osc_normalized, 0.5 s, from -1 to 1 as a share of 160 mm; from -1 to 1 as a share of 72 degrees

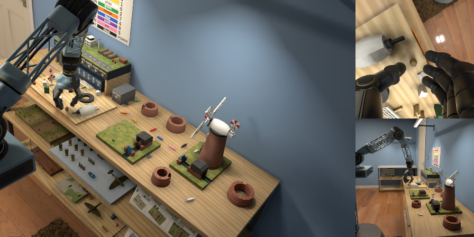R 634 332 63, -6 4 -100, -83 55 7, 34, tips 0 -30 176, 30 28 178, 0 27 178, -30 28 178. Base. Camera -250 -865 1106, 70 41 -58, 60 -78 18

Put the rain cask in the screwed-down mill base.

[-0.004, -0.001, -0.140, 0.000, 0.000, 0.000, 0.55, 0.000, 0.000, 0.000, 0.000, 0.000, 0.000, 0.000, 0.000, 0.000, 0.000, 0.000, 0.000, 0.000, 0.000, 0.000]
